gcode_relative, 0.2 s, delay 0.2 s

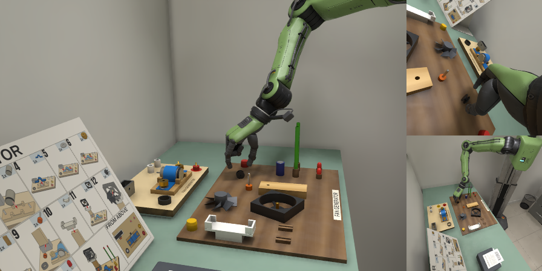R 303 -541 55, -4 -13 -99, 90 -44 2, 28, tips 15 17 124, 15 77 126, 6 44 74, -10 41 66. Base. Camera 1088 143 428, -66 -70 -27, -72 69 -3

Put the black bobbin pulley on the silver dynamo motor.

G91 G1 X0.1 Y-0.4 Z-4.4 A-4.5 B2.2 C-6.0 S25.5
M100 (thumb) 0.9 3.2 0.0
M100 (index) 0.0 -4.0 0.0
